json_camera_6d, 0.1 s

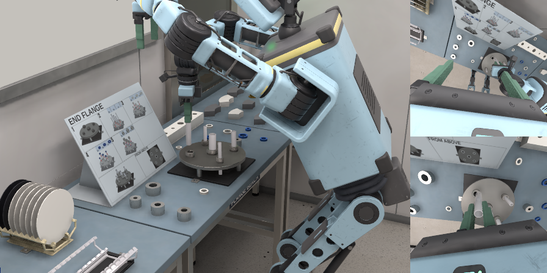R -56 -63 2083, 0 93 37, 11 -37 92, 17. L -171 -288 1859, 0 93 38, 26 -36 90, 110. Base. Camera 908, -1 -93 -37
{"right": {"position": [-0.056, -0.063, 2.083], "rotation": [-0.994, -0.038, 0.101, 0.108, -0.370, 0.923], "gripper": 0.017}, "left": {"position": [-0.171, -0.288, 1.859], "rotation": [-0.966, -0.095, 0.241, 0.259, -0.363, 0.895], "gripper": 0.110}, "base": [0.000, 0.000, 0.000]}

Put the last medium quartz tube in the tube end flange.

{"right": {"position": [-0.052, -0.055, 2.074], "rotation": [-0.994, -0.030, 0.105, 0.109, -0.363, 0.926], "gripper": 0.013}, "left": {"position": [-0.171, -0.288, 1.860], "rotation": [-0.966, -0.095, 0.241, 0.259, -0.363, 0.895], "gripper": 0.110}, "base": [0.000, 0.000, 0.000]}
